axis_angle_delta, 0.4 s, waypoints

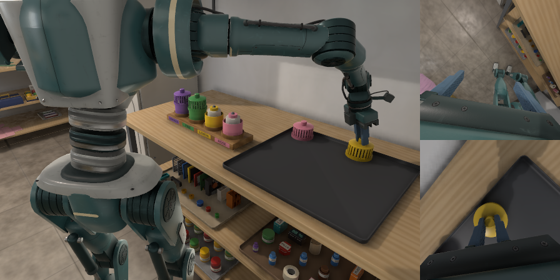R 333 -736 68, 8 -28 -96, -96 -29 1, 21. L 302 284 257, 0 0 -100, 0 -100 0, 110. Base. Camera -576 -379 502, 88 16 -45, 16 -99 -2

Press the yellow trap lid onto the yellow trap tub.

right position: 1.3 5.0 4.8; rotation: 0.11 -0.13 -0.99 0.3; gripper: 0.0
left position: 0.0 0.0 0.0
base: 0.0 0.0 0.0
